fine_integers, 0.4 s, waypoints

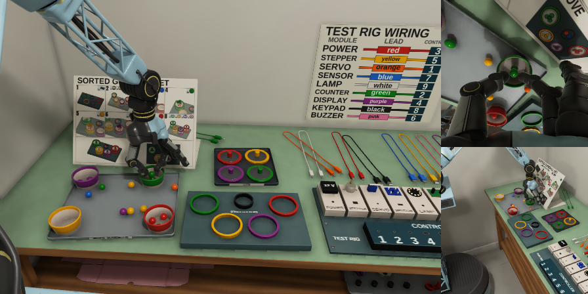R 759 38 65, 0 0 -100, 61 -79 0, 18, tips 0 -23 176, 30 97 175, 0 18 178, -30 103 173. Camera -47 -240 679, 84 7 -54, 9 -100 1
75898,3780,6479,-29728,-10147,-47,1761,0,-2277,17598,3034,9672,17532,0,1814,17775,-3034,10281,17299

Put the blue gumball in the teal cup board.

75435,4762,7572,-29774,-10017,-49,2822,0,-2640,17600,3034,11990,16095,0,2466,17770,-3034,12071,15997
